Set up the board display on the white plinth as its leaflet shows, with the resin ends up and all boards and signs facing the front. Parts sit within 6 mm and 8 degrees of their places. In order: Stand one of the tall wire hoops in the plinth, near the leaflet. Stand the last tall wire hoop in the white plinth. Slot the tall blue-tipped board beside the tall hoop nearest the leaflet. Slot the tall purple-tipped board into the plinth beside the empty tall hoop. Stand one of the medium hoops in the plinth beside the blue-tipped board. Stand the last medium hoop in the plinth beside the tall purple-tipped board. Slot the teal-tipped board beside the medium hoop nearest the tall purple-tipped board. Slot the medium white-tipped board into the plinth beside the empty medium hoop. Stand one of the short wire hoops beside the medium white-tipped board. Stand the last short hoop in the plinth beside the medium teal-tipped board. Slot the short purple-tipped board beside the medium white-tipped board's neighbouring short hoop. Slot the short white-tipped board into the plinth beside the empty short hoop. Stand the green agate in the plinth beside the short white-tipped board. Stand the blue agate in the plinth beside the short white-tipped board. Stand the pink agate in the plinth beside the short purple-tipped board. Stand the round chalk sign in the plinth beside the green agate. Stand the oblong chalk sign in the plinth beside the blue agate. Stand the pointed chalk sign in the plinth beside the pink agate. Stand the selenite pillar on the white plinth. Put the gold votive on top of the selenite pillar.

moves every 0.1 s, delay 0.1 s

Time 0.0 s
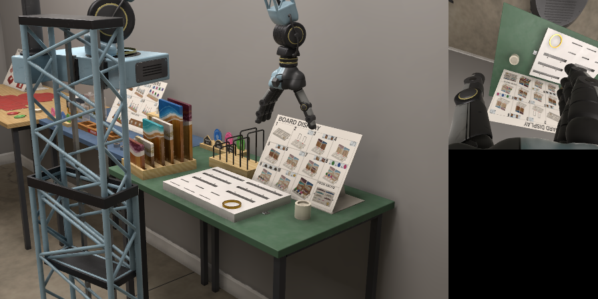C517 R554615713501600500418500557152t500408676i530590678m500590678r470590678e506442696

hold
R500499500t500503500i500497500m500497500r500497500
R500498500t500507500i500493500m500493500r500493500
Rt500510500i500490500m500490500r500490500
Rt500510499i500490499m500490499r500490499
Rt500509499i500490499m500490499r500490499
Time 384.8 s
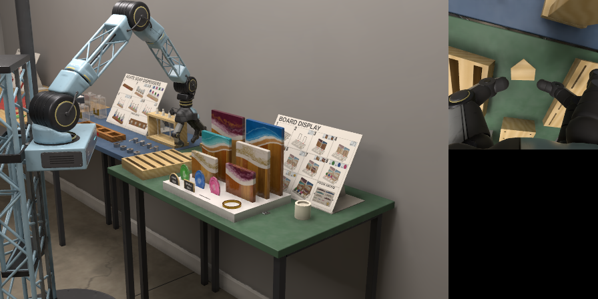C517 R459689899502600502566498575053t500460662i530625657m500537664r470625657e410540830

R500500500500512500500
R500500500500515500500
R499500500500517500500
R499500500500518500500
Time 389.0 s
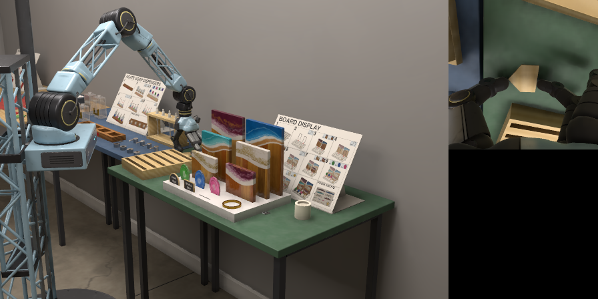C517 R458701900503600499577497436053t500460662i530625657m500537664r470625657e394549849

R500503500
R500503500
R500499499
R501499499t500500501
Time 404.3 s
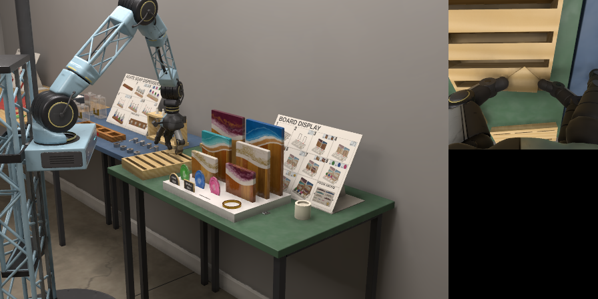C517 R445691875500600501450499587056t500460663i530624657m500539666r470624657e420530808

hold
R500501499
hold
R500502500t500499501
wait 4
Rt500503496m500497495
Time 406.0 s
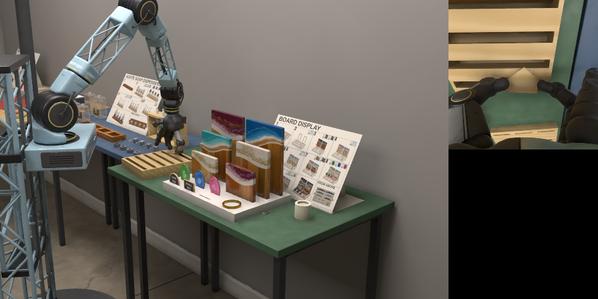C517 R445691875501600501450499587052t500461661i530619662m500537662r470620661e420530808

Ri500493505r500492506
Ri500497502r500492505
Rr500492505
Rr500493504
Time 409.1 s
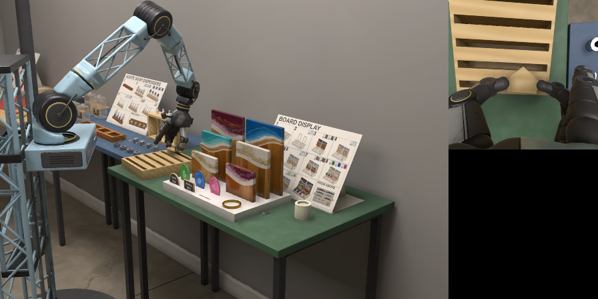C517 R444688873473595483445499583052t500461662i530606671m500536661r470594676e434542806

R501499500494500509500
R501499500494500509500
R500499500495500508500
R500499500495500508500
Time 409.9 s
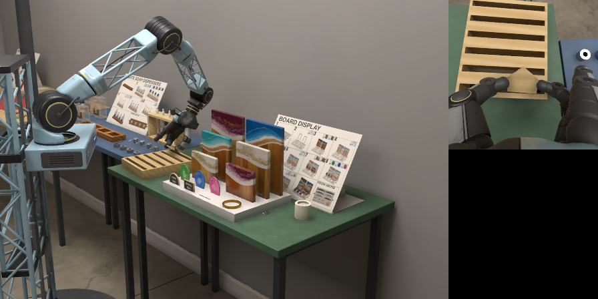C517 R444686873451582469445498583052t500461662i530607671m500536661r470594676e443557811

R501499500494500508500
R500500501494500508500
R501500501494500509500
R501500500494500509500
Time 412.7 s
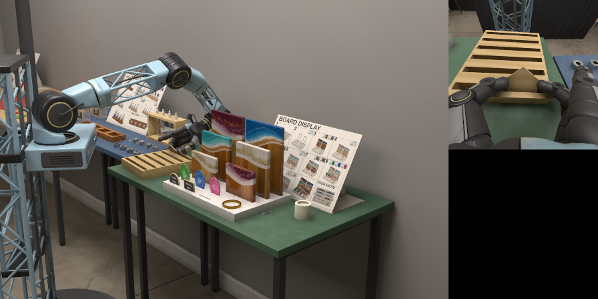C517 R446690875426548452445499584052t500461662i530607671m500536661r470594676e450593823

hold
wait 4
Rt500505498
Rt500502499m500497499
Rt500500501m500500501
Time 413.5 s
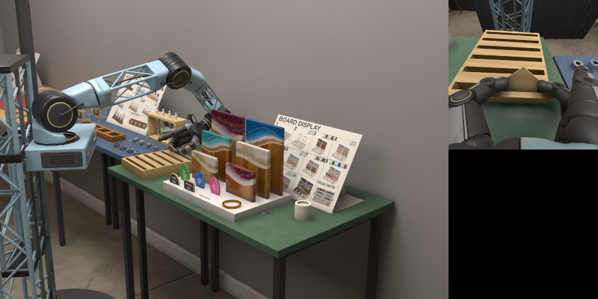C517 R446690875426548452445499584052t500461662i530607671m500536661r470594676e450593823

Rm500501501
Rt500499502m500501502
Rt500497503i500502498m500503504r500504498
Rt500495506i500507495m500505507r500511494
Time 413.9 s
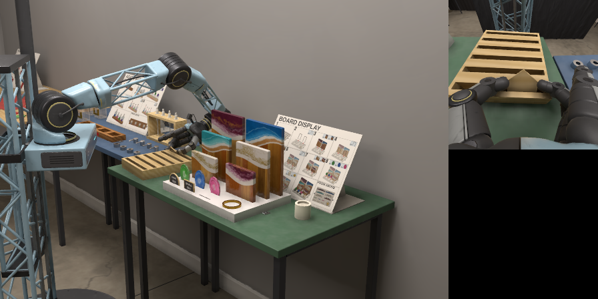C517 R446690875426548452445499584054t500460664i530607671m500537663r470594676e450593823

Rt500494506i500511492m500504507r500517491
Rt500498504i500511492r500516490
Rt500499501i500514489r500515490
Rt500499501m500500501r500513490
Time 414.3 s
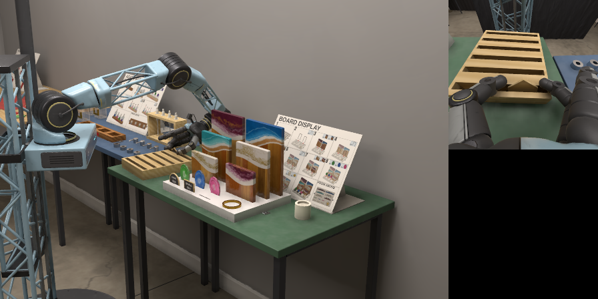C517 R446690875426548452445499584063t500456670i530614666m500542671r470612667e450593823

Rt500500498r500510492
Rt500501498i500504496r500506495
Rt500500498i500502498
R500500499i500502498
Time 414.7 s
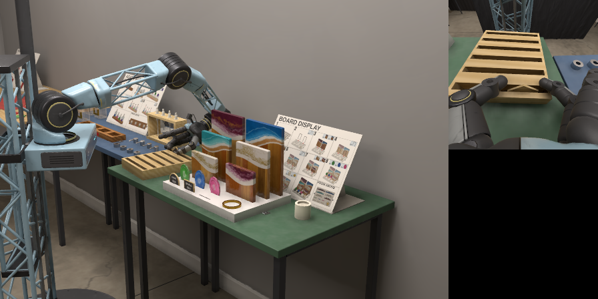C517 R446690875426548452445500584062t500457669i530622659m500542671r470624658e450593823

Ri500505496
hold
R501498501t500499501i500502498
R503496502t500499502
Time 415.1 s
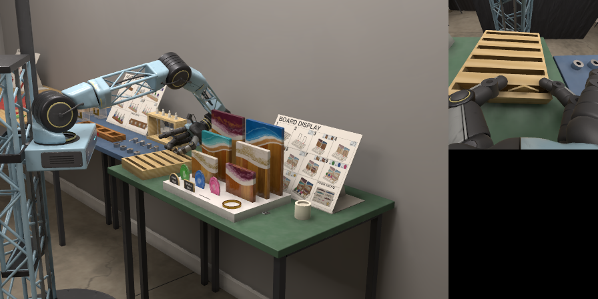C517 R446690875426548452445499584062t500457668i530625657m500542671r470624657e450593823

R505493503t500499501
R507490504
R508486505
R508484506
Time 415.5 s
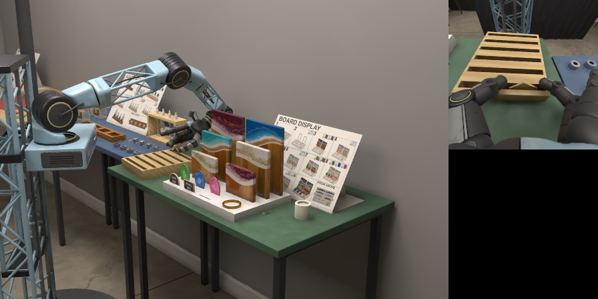C517 R448687876426548452445499584063t500456669i530625657m500542671r470624657e450593824

R506487504
R503494502
hold
hold
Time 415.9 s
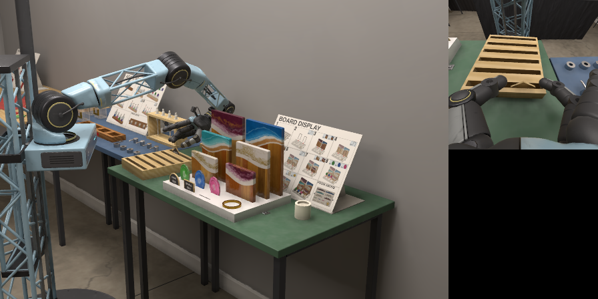C517 R450682878426548452445499584063t500456669i530625657m500542671r470624657e449592824

hold
Rt500492505i500494505m500508504r500495505
Rt500475509i500483512m500522508r500484512
Rt500464509i500473518m500533508r500476517
Rt500464503i500473516m500538502r500476515
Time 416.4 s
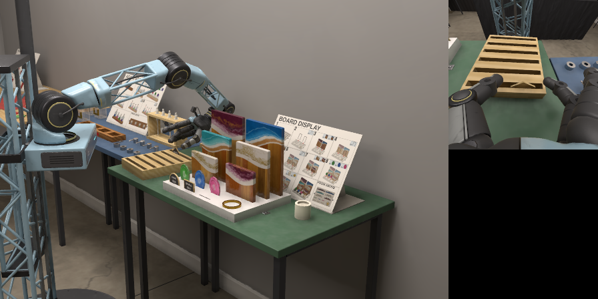C517 R450682878426548452445499584094t500440676i530614665m500558678r470615665e449592824

Rr500480510
Rt500488498m500513498
Rt500493498
Rt500495498
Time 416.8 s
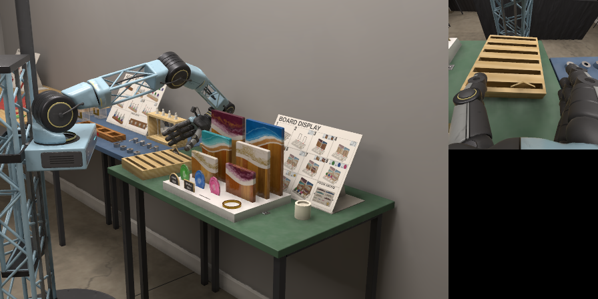C517 R450682878426548452445499584152t500411677i530592678m500590678r470591678e449592824

R500498500t500499499i500497500m500498500r500497500
R500492500t500504499i500493500m500494500r500494500
R500486500t500508500i500491500m500491500r500492500
R499483500t500510500i500491500m500490500r500491500
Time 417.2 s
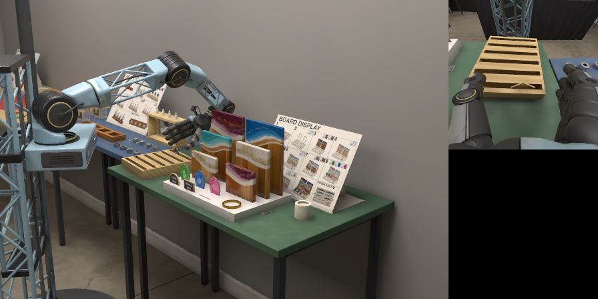C517 R450680878426548452445499584150t500412676i530586679m500585679r470586678e449592824

R499486499500501499500t500510500i500490500m500490500r500490500
R500492499500503498500t500509500i500490500m500490500r500490500
R501496499500505496500t500507499i500490499m500490499r500490499
R500498499499507495500t500506499i500490499m500490499r500489499
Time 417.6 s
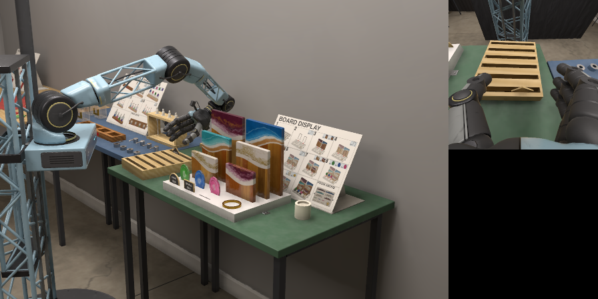C517 R450676878426550454448500585126t500423677i530573679m500572679r470573678e449587823

R500498499499508493500t500506500i500490500m500489500r500489500
R500498498500510492500t500507500i500490500m500489500r500489500
R500498498500511491500t500508499i500489500m500489500r500489500
R499498498500512491500t500509500i500488500m500489500r500489500
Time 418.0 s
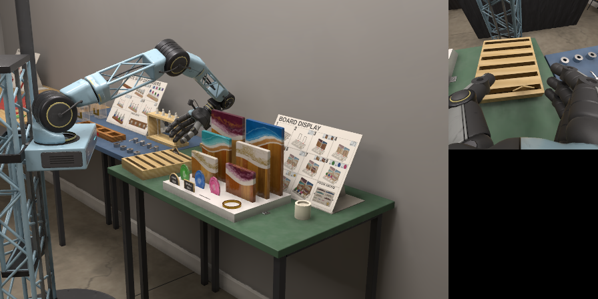C517 R450675877426557463459506591105t500430676i530560678m500559678r470559678e449579819

R499499499500512490500t500510500i500488500m500489500r500489500
R499499498500512490500t500510500i500488500m500489500r500489500
R499498498500512490500t500510500i500489500m500488500r500489500
R499499499500513490500t500510500i500489500m500488500r500488500
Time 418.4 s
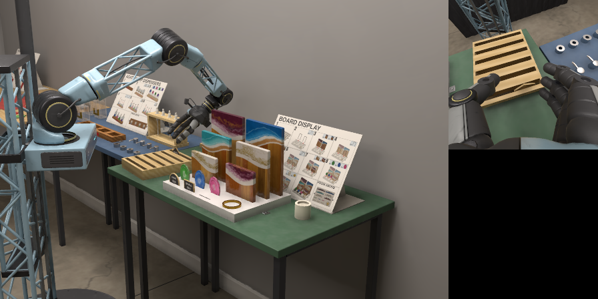C517 R449675877430566475477512596081t500441676i530546678m500545678r470546678e448568813

R499499498500513490500t500510500i500489500m500488500r500488500
R499499498500512490500t500511500i500488500m500489500r500488500
R499499499500512490500t500511500i500488500m500489500r500489500
R498499499499512490500t500512500i500488500m500489500r500489500
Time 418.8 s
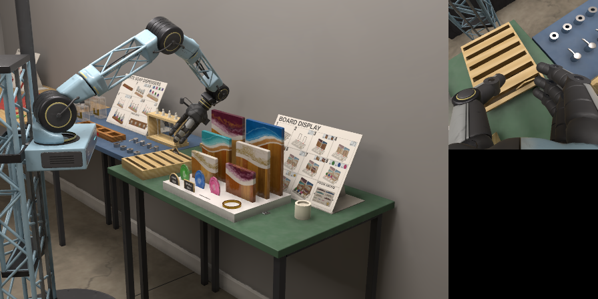C517 R449675877436576487496514599055t500453676i530532678m500531678r470532678e444557808

R499499498499512490500t500512500i500489500m500490500r500489500
R499499498500512490500t500512500i500495500m500495500r500495500
R498499499500512490500t500512500i500496500m500496500r500496500
R498499499500512490500t500512500
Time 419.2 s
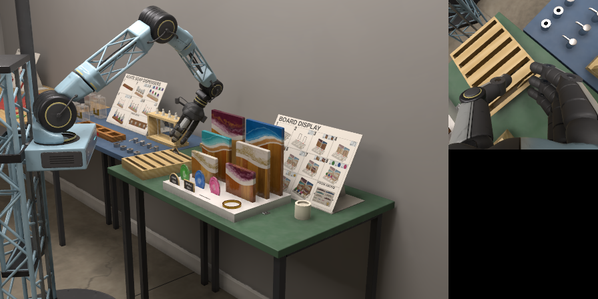C517 R449676876446584496516515598032t500466676i530521678m500521678r470521678e439546804

R498500499499512490500t500501500m500499500r500499500
R498500499499512490500t500506498i500496499m500496499r500496499
R498500499499512490500t500503500i500499500m500499500r500499500
R498500498500512490500t500505500
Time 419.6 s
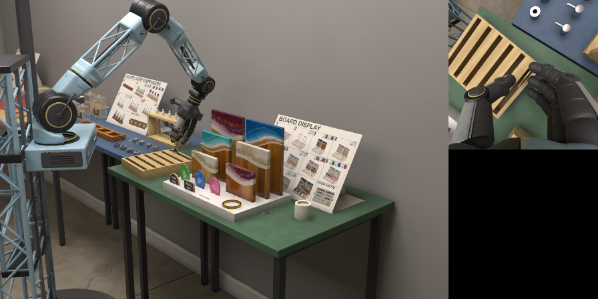C517 R448676876458591503535513593022t500474675i530518678m500518678r470519678e431537802

R498500499500512490500t500504500i500501500m500501500
R498500499499512489500t500505498i500498499m500498499r500498499
R498500499499512489500t500502500i500501500m500501500r500501500
R497500499499512490500
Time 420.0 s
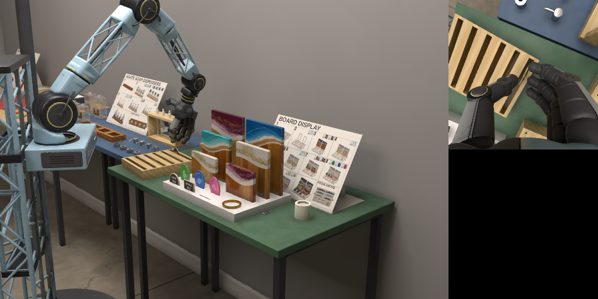C517 R448676876473596509553507585016t500479675i530518678m500518677r470518677e423529802

R498501499499512490500
R498501499499512490500
R497501500499512490500
R497501499499511489500
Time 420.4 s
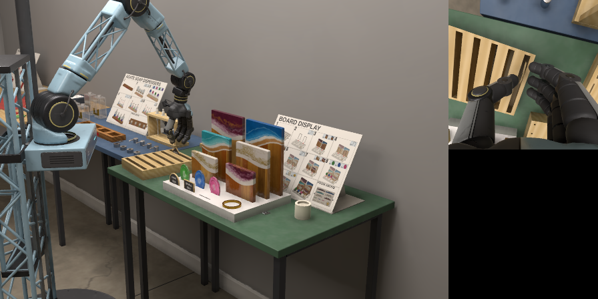C517 R447677876488599511567500574017t500479676i530519678m500519678r470519678e413523805

R498502500499511489500
R498502500499510491500
R498501500499509492500
R498502499499508493500
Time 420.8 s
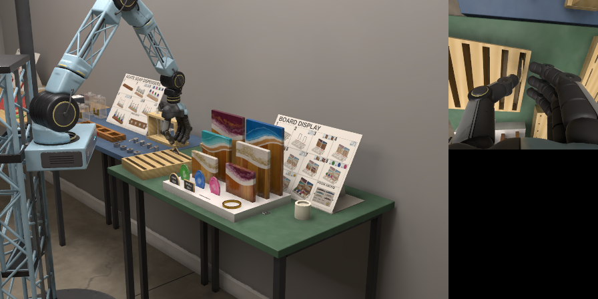C517 R447678876503599511578491562017t500479676i530519678m500519678r470519678e402519810

R498502500499506494500
R500501500499505495500
R500501499
R499502499500501498500
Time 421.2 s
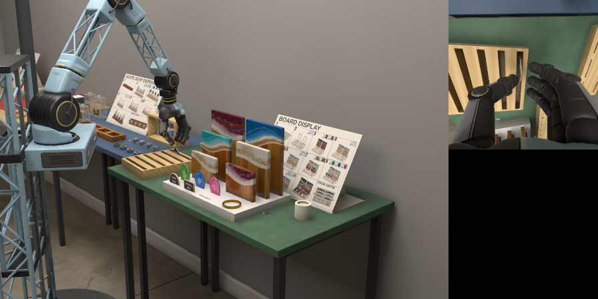C517 R447678876511599509582485555017t500479676i530519678m500519678r470519678e394518815

R499503500
hold
R500500500
hold
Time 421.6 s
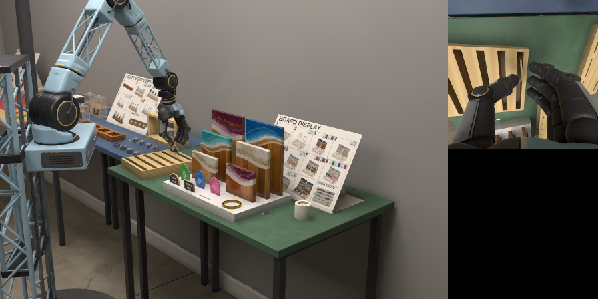C517 R447679876513599509582484555017t500479676i530519678m500519678r470519678e393519817

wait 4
R501508499500499499500
R501516499499497499500
R501519499
R501515500
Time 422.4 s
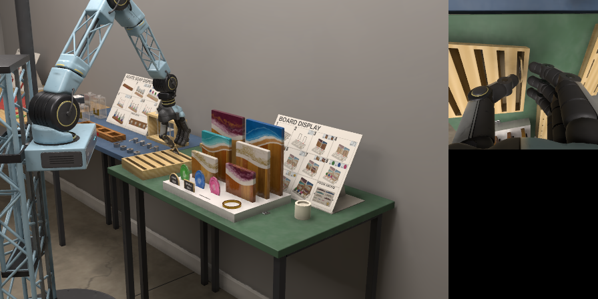C517 R447682876513599509581484557017t500479676i530519678m500519678r470519678e394520818

R500508499
hold
hold
hold
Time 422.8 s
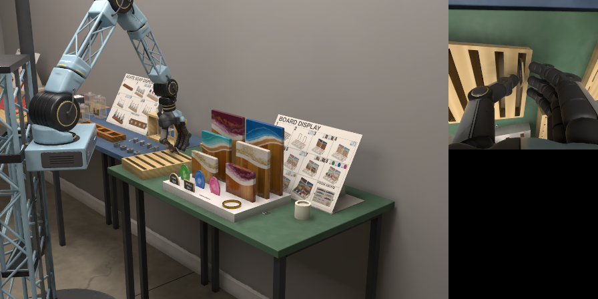C517 R447686876513599509580484558017t500479676i530519678m500519678r470519678e395523821

R500500500
R500502500
R500503500
R500500500
hold
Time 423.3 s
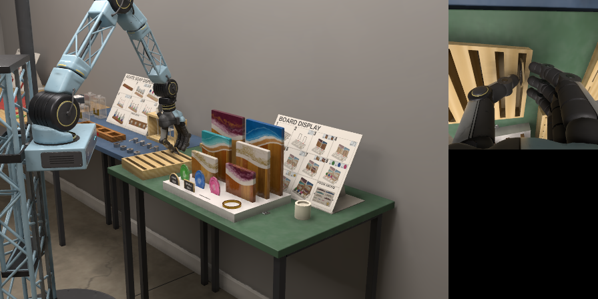C517 R447687876513599509580484558017t500479675i530519678m500519678r470519678e396523821

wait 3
Rt500499500
Rt500505500
Rt500508500
Rt500509501
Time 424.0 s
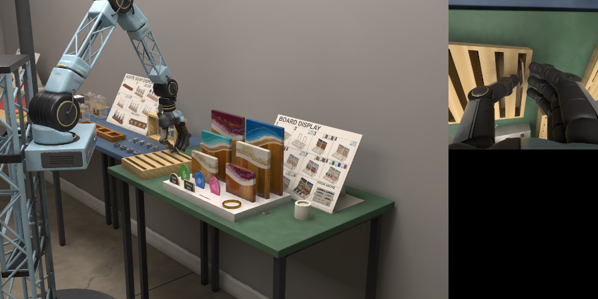C517 R447687876513599509580484558017t500479676i530519678m500519678r470519678e396523821

Rt500505500
Rt500499500
Rt500497499
Rt500497500
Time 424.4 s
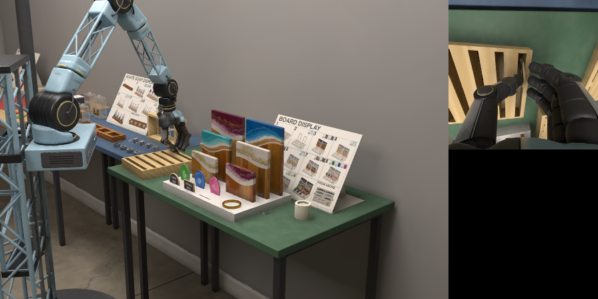C517 R447687876513599509580484558009t500487676i530519678m500519678r470519678e396523821

hold
hold
hold
R500499500500500501500
R501499501500499502500
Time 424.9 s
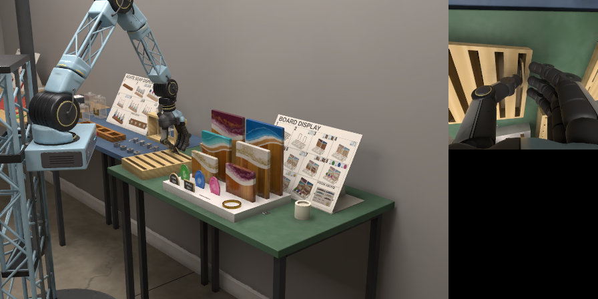C517 R447687876513599509580484558012t500484676i530519678m500519678r470519678e396523821

R502500502499499503500
R501502501
hold
R500501500t500499500
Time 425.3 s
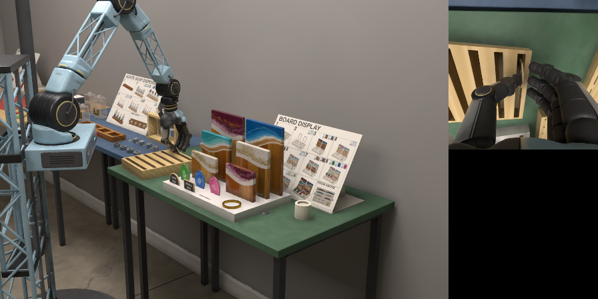C517 R447687876510599508580487558012t500484676i530519678m500519678r470519678e398523820

R500500500
hold
Rt500498500
hold
Rt500499501
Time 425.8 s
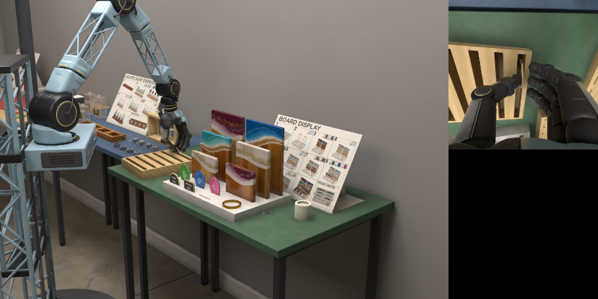C517 R447687876510599508580487558013t500483676i530519678m500519678r470519678e398524820

hold
Rt500506499m500490497
Rt500514496
R501500500t500515496m500490497
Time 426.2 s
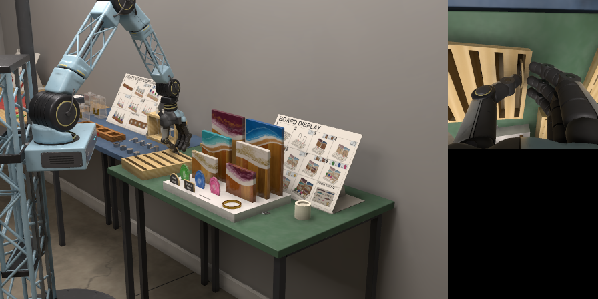C517 R447687876510599508580487558006t500485676i530519678m500514676r470519678e398523820

Rt500511497m500491498
Rt500510496
Rm500489496
hold
Rt500509494
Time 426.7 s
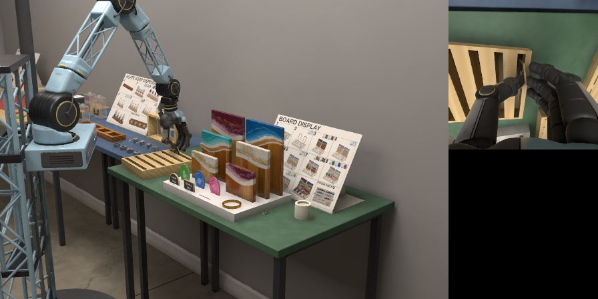C517 R447687876510599508580487558000t500491675i530519678m500513677r470519678e398524820

hold
hold
hold
hold
R500493500
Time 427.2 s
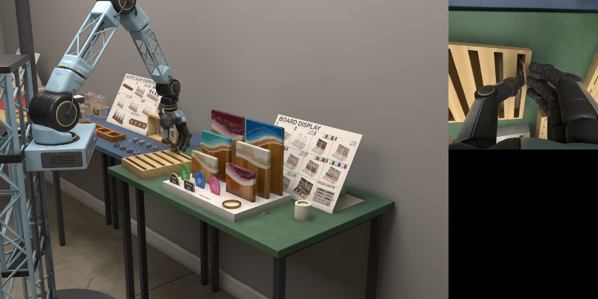C517 R447687876510599508580487558000t500491674i530519678m500513677r470519678e398524820

R500487500
R500482499
R500482499
R500483500
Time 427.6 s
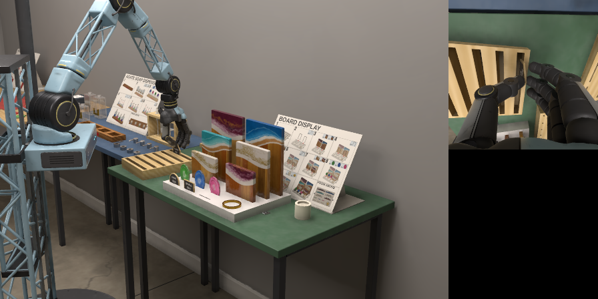C517 R447682876510599508580487558000t500492673i530519678m500514677r470519678e397521818

R500484500
R500489500
R500493500
hold
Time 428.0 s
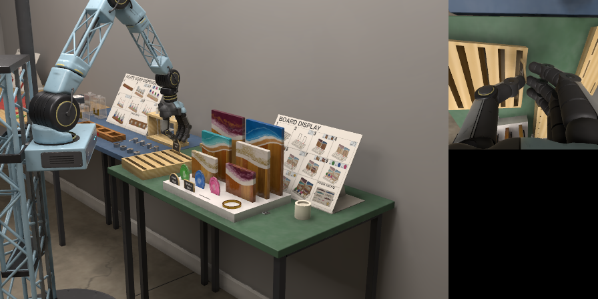C517 R447676876510599508580487558000t500493672i530519678m500514677r470519678e394518815

hold
hold
hold
R496500497501500499500
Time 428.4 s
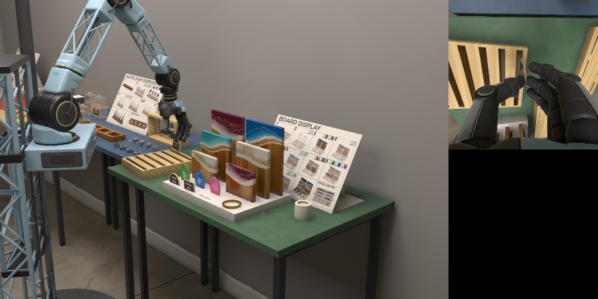C517 R447675876510599508580487558000t500493672i530519678m500514677r470519678e394518814

R492501495501501497500
R490501494501502495500
R489502494501502495500
R489502493501501495500
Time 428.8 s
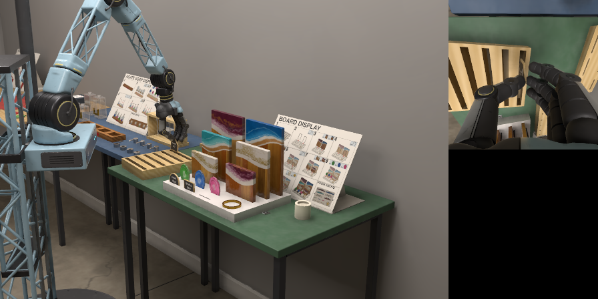C517 R444676875515598509580483557000t500493672i530519678m500514677r470519678e390516815

R490501493501501495500
R491500495501501496500
R494501497501501497500
hold
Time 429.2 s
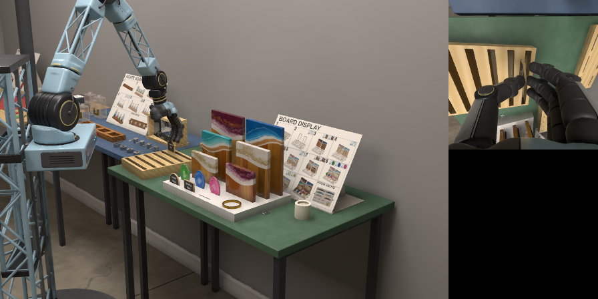C517 R441676872521597511580477555000t500493672i530519678m500514677r470519678e383514816

R499500499
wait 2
R500500500
R500501500
R500503500
